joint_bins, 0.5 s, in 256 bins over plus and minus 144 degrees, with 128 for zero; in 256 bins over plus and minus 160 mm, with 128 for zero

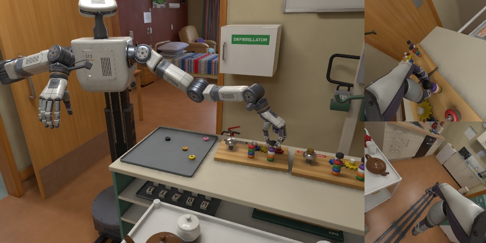R joints 88 13 -76 86 -127 90 -112, 625 20 298, 0 0 -100, 100 0 0, 96, tips 15 -12 123, 21 106 124, 4 106 125, -13 107 122, -28 104 102. L joints 25 55 23 51 22 -66 18, 450 821 115, 0 0 -100, -49 -87 0, 19, tips 15 -29 124, 23 -64 126, 6 -63 124, -10 -40 59, -21 -40 53. Torso joints 764. Base. Camera 1474 485 640, -92 -5 -39, -4 100 -2

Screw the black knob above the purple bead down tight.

128 128 128 128 128 128 128 255 128 128 128 128 128 128 128 128 128 128 128 128 128 128 128 131 131 129 120 145 130 96 11 127 126 128 128 129 128 128 128 128 128 127 127 128 127 126 128 128 128 128
